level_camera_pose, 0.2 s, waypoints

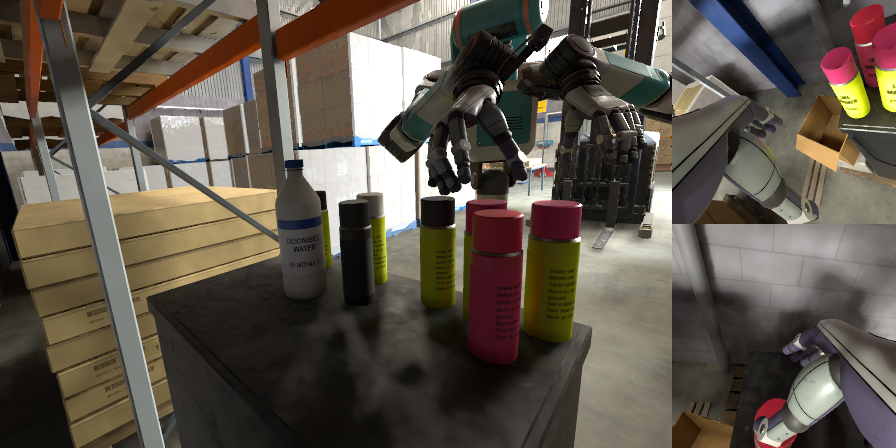R 187 35 391, 20 86 -46, -92 0 -40, 84, tips 15 -2 122, 21 97 121, 4 97 123, -12 98 120, -28 96 101. L 463 38 593, 0 100 0, 2 0 100, 93, tips 15 10 122, 21 -103 119, 4 -105 123, -13 -106 119, -28 -101 98. Camera 294, -1 21 98, 100 7 0
R547509348520586454408500460084t500500500i500500500m500500500r500500500l500500500 L616509398500600500502500600093t500500500i500500500m500500500r500500500l500500500

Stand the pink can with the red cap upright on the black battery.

R551512352520586454409500460084t499500500
